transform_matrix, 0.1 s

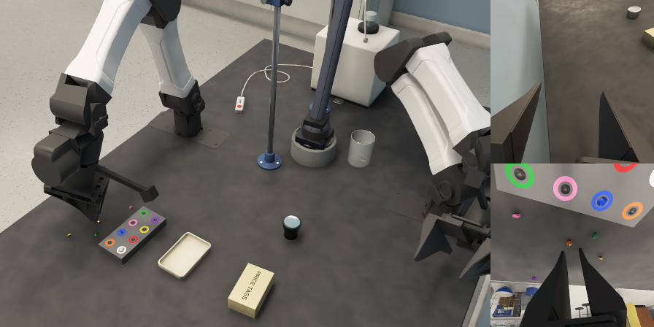R 400 -289 28, 13 -30 -94, 91 41 0, 18. L 282 318 111, 89 -21 -41, -36 -87 -33, 75. Camera 846 270 732, -67 -35 -66, -47 88 1
right matrix: -0.385 0.914 0.130 0.400 0.863 0.406 -0.301 -0.289 -0.327 -0.004 -0.945 0.028; gripper: 0.018
left matrix: 0.290 -0.356 0.888 0.282 -0.439 -0.874 -0.207 0.318 0.850 -0.329 -0.410 0.111; gripper: 0.075

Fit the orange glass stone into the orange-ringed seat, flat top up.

right gripper: 0.014
left matrix: 0.291 -0.356 0.888 0.282 -0.439 -0.874 -0.207 0.318 0.850 -0.330 -0.410 0.111
